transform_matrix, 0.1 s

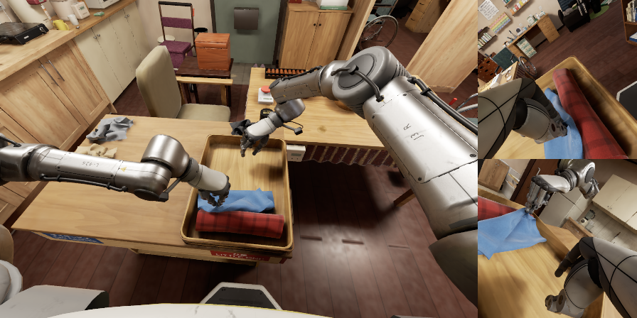R 631 -1 62, -14 27 -95, -45 84 31, 21, tips 14 25 134, 16 77 135, 7 46 80, -11 43 71. L 400 92 92, 0 0 -100, -5 100 0, 0, tips 17 -42 135, 18 -57 136, 7 -48 68, -11 -46 60. Base. Camera 133 7 637, 63 4 -78, 7 -100 0
right matrix: -0.884 -0.446 -0.141 0.631 -0.468 0.840 0.274 -0.001 -0.004 0.309 -0.951 0.062; gripper: 0.021; thumb: 0.014 0.025 0.134; index: 0.016 0.077 0.135; middle: 0.007 0.046 0.080; ring: -0.011 0.043 0.071
left matrix: -0.999 -0.049 0.002 0.400 -0.049 0.999 0.004 0.092 -0.002 0.004 -1.000 0.092; gripper: 0.000; thumb: 0.017 -0.042 0.135; index: 0.018 -0.057 0.136; middle: 0.007 -0.048 0.068; ring: -0.011 -0.046 0.060
base: 0.000 0.000 0.000

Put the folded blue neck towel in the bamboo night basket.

right matrix: -0.884 -0.446 -0.141 0.631 -0.468 0.840 0.274 -0.001 -0.004 0.308 -0.951 0.062; thumb: 0.014 0.024 0.134; middle: 0.007 0.046 0.079
left matrix: -0.999 -0.049 0.001 0.400 -0.049 0.999 0.004 0.092 -0.001 0.004 -1.000 0.092; thumb: 0.020 -0.068 0.122; index: 0.022 -0.033 0.123; middle: 0.007 -0.048 0.071; ring: -0.011 -0.045 0.063
